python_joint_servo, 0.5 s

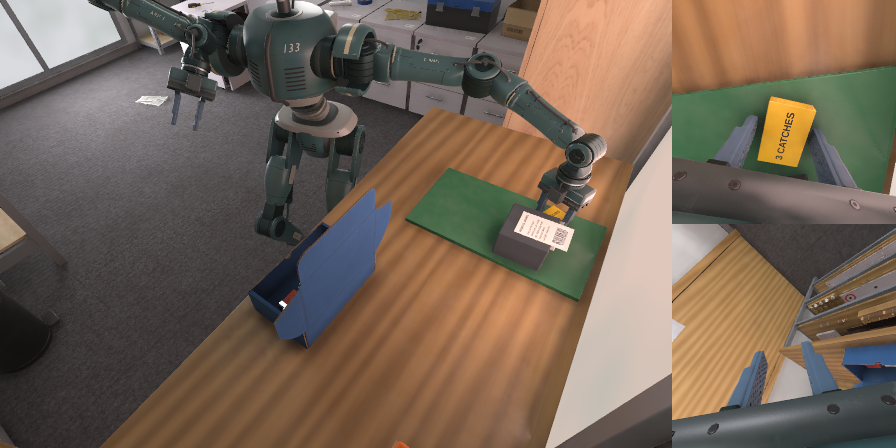R joints 139 39 -111 142 77 -76 59, 388 -122 1080, 71 0 -70, -50 71 -50, 40. L joints 87 97 -111 41 109 -75 -94, 174 798 845, 1 1 -100, 58 81 1, 60. Torso joints 355. Base. Camera 999 574 1587, -61 -30 -74, -38 92 -6
right.servo_j([2.427, 0.677, -1.941, 2.470, 1.342, -1.325, 1.029])
right.gripper.move(0.040)
left.servo_j([1.525, 1.685, -1.932, 0.716, 1.895, -1.301, -1.633])
left.gripper.move(0.060)
torso.move(0.355)
base.move(0.000, 0.000, 0.000)

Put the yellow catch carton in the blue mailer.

left.gripper.move(0.052)
